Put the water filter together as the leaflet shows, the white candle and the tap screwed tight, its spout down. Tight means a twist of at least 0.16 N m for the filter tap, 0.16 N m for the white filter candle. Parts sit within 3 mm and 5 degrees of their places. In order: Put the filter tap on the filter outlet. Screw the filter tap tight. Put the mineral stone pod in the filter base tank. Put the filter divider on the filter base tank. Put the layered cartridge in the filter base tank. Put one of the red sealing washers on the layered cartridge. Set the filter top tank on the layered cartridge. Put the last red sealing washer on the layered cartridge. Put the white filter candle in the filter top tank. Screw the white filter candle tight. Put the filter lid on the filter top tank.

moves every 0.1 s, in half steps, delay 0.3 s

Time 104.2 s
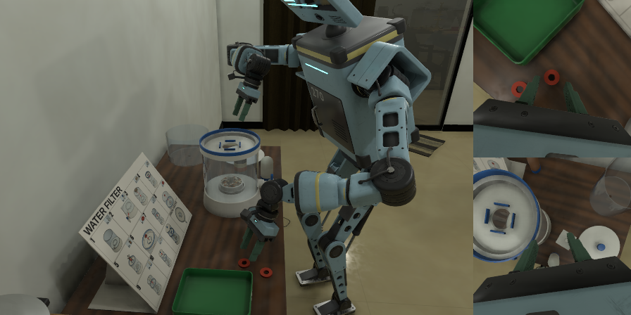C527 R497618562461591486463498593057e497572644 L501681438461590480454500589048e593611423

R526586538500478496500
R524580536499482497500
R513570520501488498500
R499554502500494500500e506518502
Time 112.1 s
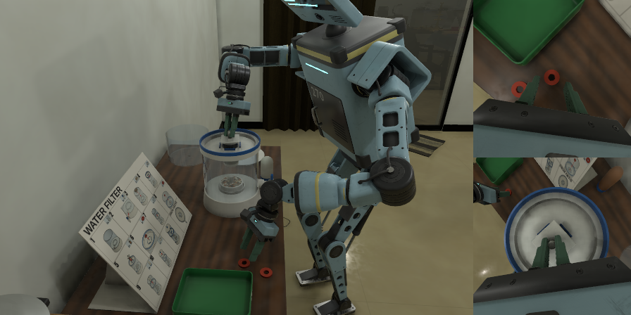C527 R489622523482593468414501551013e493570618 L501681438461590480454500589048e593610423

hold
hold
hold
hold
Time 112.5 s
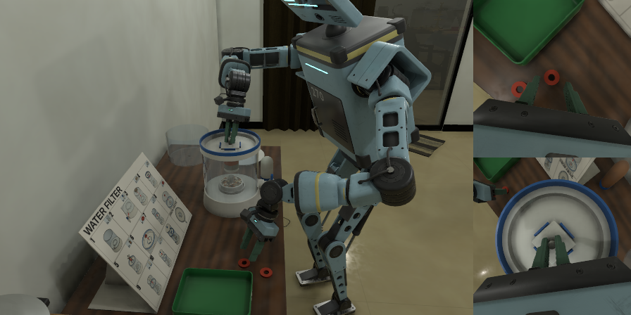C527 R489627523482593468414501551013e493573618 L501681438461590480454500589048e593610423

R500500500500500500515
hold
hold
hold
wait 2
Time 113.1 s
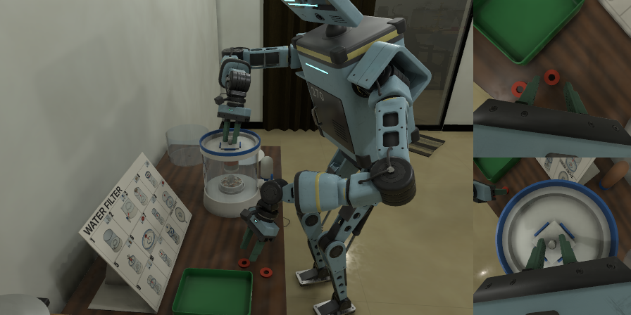C527 R489627523482593468414501551028e493573618 L502681438461590480454500589048e593610423

R500484500 L491514494
R500470500 L485530490
R500464500 L481536488
R500470500 L482532491
R500480500 L489518496
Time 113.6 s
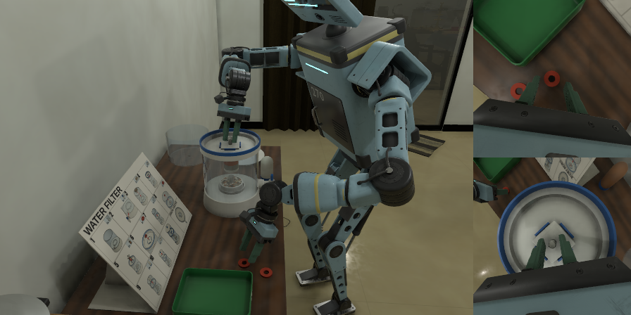C527 R489625523482593468414501551028e493572618 L500683438461590480454500589048e592611424

hold
hold
L500500500500500500484
hold
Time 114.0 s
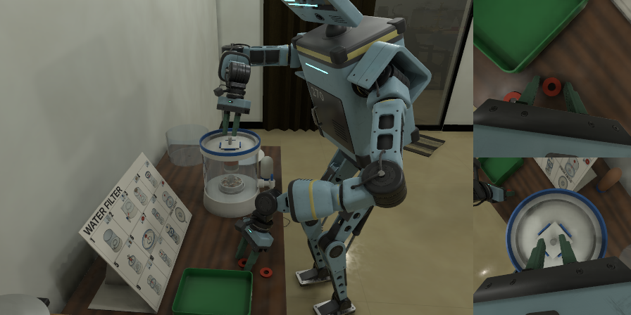C527 R489620523482593468414501551028e493569618 L497688436461590480454500589048e589614426

hold
hold
hold
hold
R490490526502506501500 L499472502500506500500
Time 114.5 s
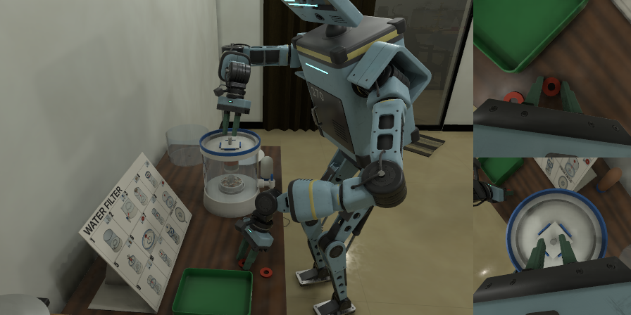C527 R489620523482593468414501551028e493569618 L498688436461590480454500589035e589614426

R480480555502514501503 L496440509500512500500
R470476581500520500500 L494416526501514498500e501460477
R466480596503524499500 L495410543501518498500
R462486601503526499500 L492404551501520498500
R462496601502526501500e522492584 L491404555501520498500
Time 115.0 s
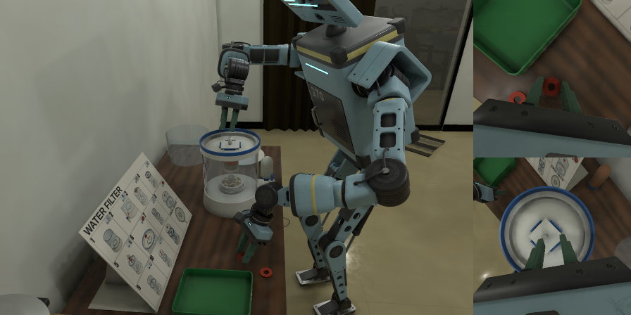C527 R487618529480593470416500555030e493568622 L497682437460590481458500591035e590611424

R461506603502524501500e528496587 L490404556501520498500
R463512604501524503504 L490404556501520498500
R463520602501526503500 L490404556501520498500
R462526599499526502500 L490404556501520498500
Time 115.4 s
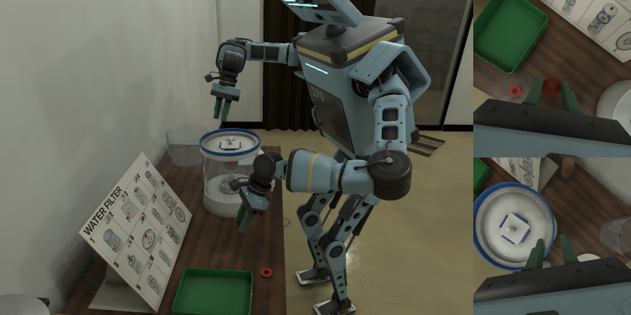C527 R478615553474593475429499571031e497566641 L496659449459590488473500596035e588604421

R462530599499524504500 L493404555501520498500
R462532599500524504503 L492404557501520498500
R465534598499526504500 L491408559501522498500e451468510
R462534599499526504500 L490418563503520499500
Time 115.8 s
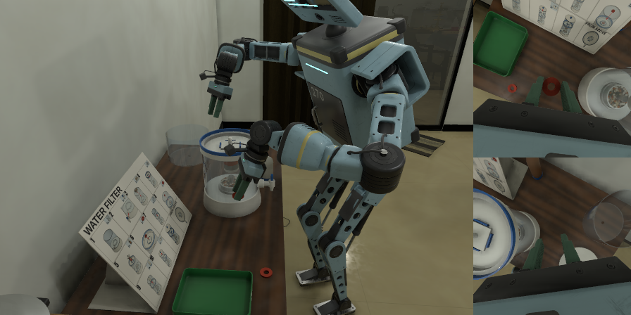C527 R470619575469593480444499583035e504569658 L494638461459591494488500599035e582599421

R462534599499524504500 L489432571502520501500
R462534599498524506503e545504544 L489446582500520500500
R464532600498526506500 L489462591500520500500
R464532600499526504500 L488478599500520500500
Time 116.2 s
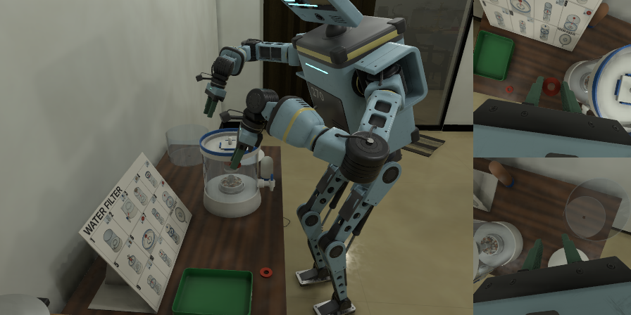C527 R463626593463592485458498591038e514572672 L493621472459591501501500600035e572593423

R464534600500526504500 L485492606502520501500
R464534600500524504503 L486500611501520503500
R465534598499524504500 L486508609501520503500
R463534597498524506500 L488514605501520503500
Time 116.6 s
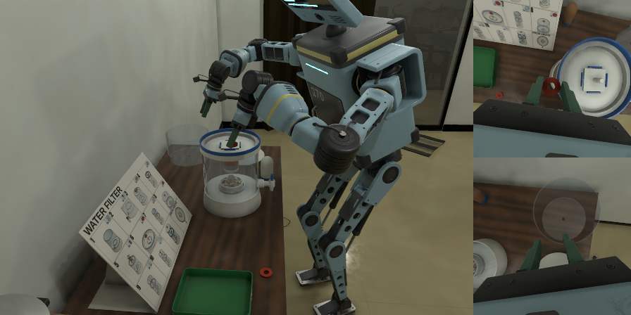C527 R454634618458590492479499598041e524573681 L490612494459591508518500598035e558592432

R463538591498524506500 L490516589501516503500
R463540580499520504500 L493514566501512503500
R468542552499512502500 L495508535
R474542522501506503500e480508485 L498504510
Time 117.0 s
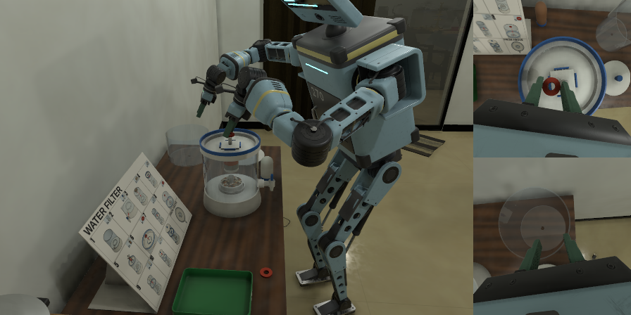C527 R446642639454589499497499600044e530575685 L487614518460590514533500595035e546594445

R485528505 L500500500500502500500
L501500498
hold
hold
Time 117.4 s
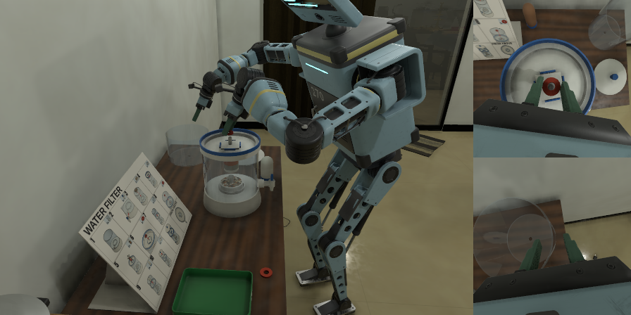C527 R440651648453588503505500600044e529577684 L486616524460590516536500593035e542595451

L506510502
L510520502
L508524501
L502522501
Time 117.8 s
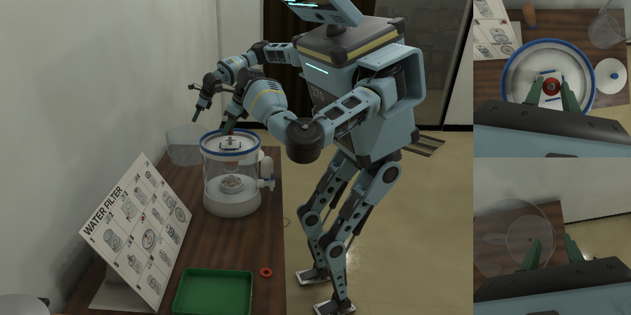C527 R440651648452588503505500600044e528577684 L487616524460590516537500593035e542595451

L500524500
L500526500
L500526500
L500522500
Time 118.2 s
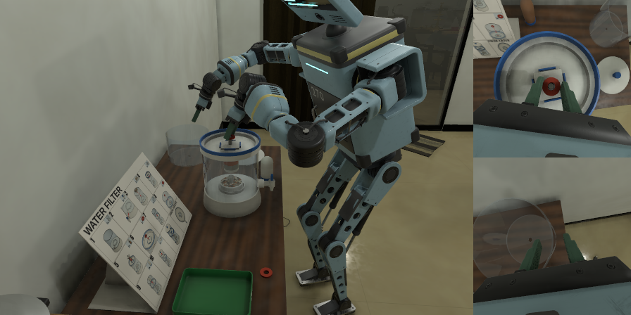C527 R440651648452588503505500600044e528577684 L488621524460590516537500593035e543597451

L501514498
hold
L500500500
hold
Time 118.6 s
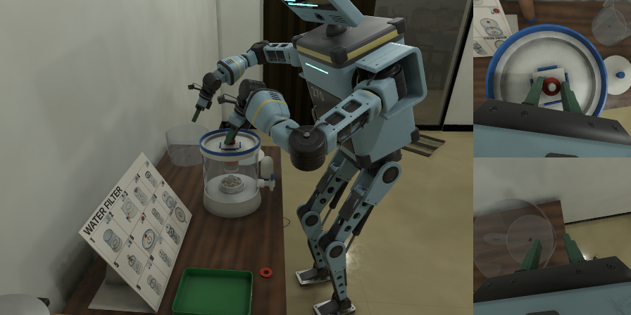C527 R440651648452588503505500600044e528577684 L488626524460590516537500593035e545600450

L500500500500500500510
L500500500500500500509
hold
hold
hold
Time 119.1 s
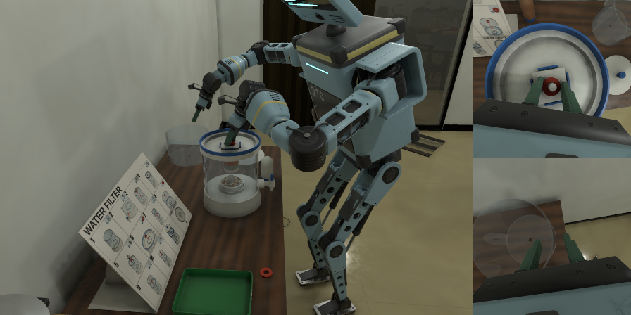C527 R440651648452588503505500600044e528577684 L488626524460590516537500593042e545600450

hold
R487520499 L500484500
R476542501 L500468500
R470552499 L497464501
R470550501 L497470501
R472550500500500500500 L500480500
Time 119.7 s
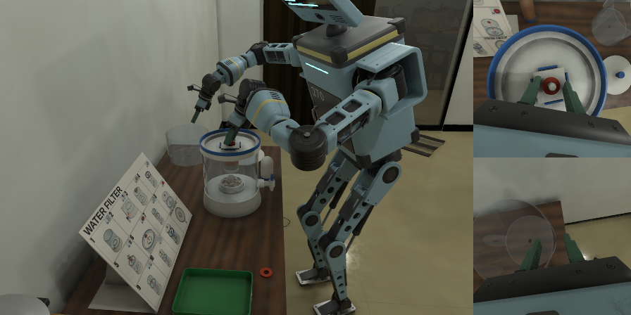C527 R438654648452588503505500600044e528578683 L488624524459590516537500593044e545600450

R476544501
R485526500 L500500500
hold
hold
